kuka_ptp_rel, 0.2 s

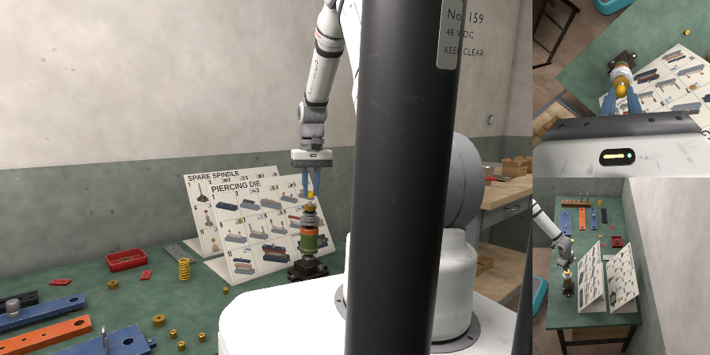R joints 16 33 100 0 47 1, 582 -152 257, 0 -1 -100, 28 96 -1, 19. Torso joints 602. Base. Camera -225 290 462, 92 -35 -18, -35 -94 0

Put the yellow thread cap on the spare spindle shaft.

PTP_REL {A1 0.01, A2 0.30, A3 -0.07, A4 -0.01, A5 -0.23, A6 0.00}
GRIP(0.0)
